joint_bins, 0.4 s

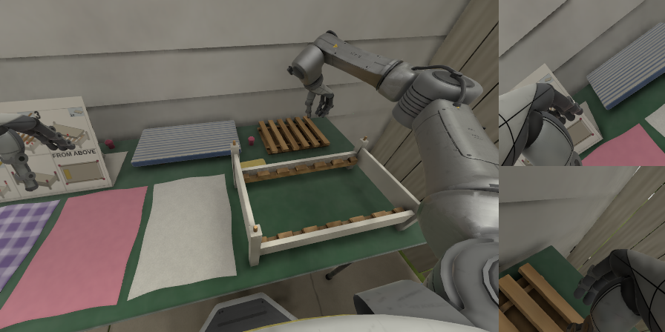R joints 79 58 -65 63 -127 100 -86, 742 -425 123, 0 0 -100, 21 -98 0, 33, tips 15 26 134, 25 75 135, 6 75 135, -11 76 131. L joints 41 97 -17 121 -95 76 -138, 492 353 232, 0 0 -100, -100 0 0, 104, tips 9 10 133, 25 -112 135, 6 -113 135, -11 -113 131. Torso joints 568. Base. Head -12 46. Camera 134 -16 508, 68 -14 -72, -21 -98 0

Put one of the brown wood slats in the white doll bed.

128 116 126 87 123 129 135 82 128 128 128 128 128 128 128 128 128 128 128 128 128 128 128 128 128 128 128 255 128 128 128 128 128 128 128 128 128 128 128 128 128 128 128 128 128 128
